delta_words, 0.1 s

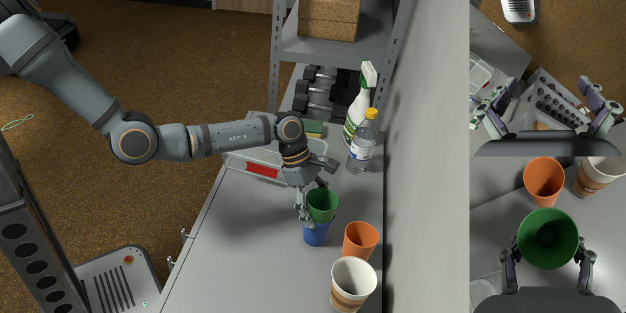R 194 700 593, 38 86 -34, -67 0 -75, 72. L -358 338 1266, 0 100 0, -47 0 88, 106. Camera 1678, -1 66 75, 100 1 0

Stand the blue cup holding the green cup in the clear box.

R up 18 away 4 tipaway 0 close 9 L right 0 tipaway 0
